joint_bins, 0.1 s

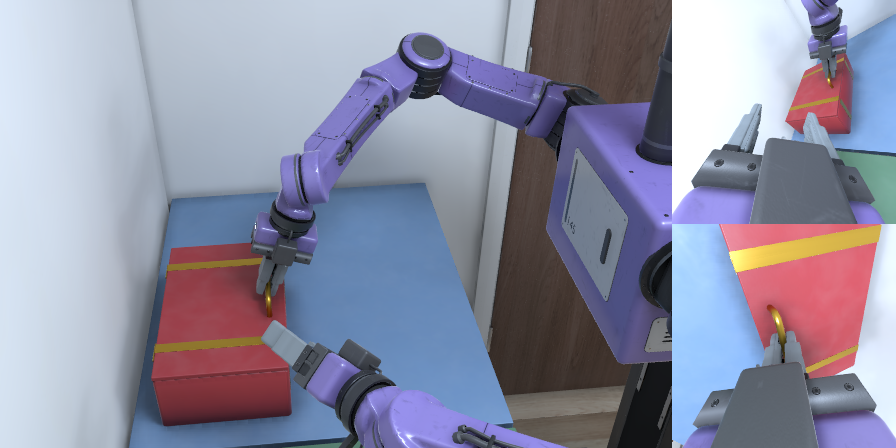R joints 111 20 66 82 -63 -79 -8, 617 -67 137, 34 0 -94, 94 1 34, 9. L joints 98 79 81 108 -4 -32 -122, 575 217 271, 55 -82 -14, -58 -26 -77, 62. Torso joints 671. Base. Camera 560 856 890, -5 -82 -57, -100 7 -2

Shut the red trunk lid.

127 128 128 126 129 129 127 17 128 128 128 128 128 128 128 168 128 128 128 128
